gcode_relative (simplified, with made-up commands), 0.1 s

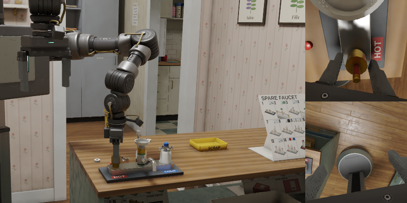R 599 -156 397, 0 0 -100, 0 -100 0, 110. L 453 238 72, 0 0 -100, 71 -70 0, 46. Base. Camera 1433 -717 550, -64 75 -19, 76 65 4

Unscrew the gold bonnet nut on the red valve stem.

T2 G91 G1 X0.0 Y0.0 Z0.0 A0.0 B0.0 C-0.5 S23.3
